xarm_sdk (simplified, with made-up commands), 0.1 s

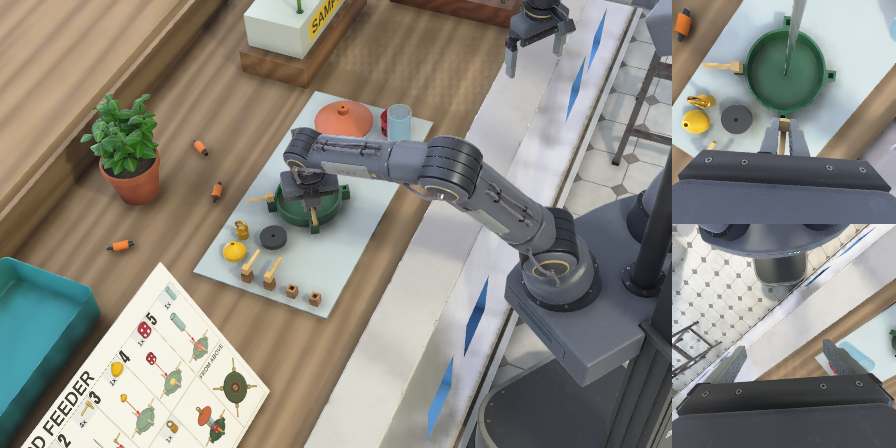R 377 7 1268, 0 0 -100, 0 100 0, 110. L 428 520 1086, 23 -10 -97, -36 -93 1, 13. Base. Camera -742 1033 2536, 58 -28 -77, -50 -87 -6
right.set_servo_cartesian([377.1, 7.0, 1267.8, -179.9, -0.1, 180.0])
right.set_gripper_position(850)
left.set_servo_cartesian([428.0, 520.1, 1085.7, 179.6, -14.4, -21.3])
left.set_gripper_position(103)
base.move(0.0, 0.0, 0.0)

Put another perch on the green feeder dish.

right.set_servo_cartesian([377.3, 7.2, 1267.7, -180.0, -0.1, 180.0])
left.set_servo_cartesian([429.4, 519.1, 1072.6, 180.3, -14.2, -20.2])
left.set_gripper_position(64)
base.move(0.0, -0.3, 0.0)
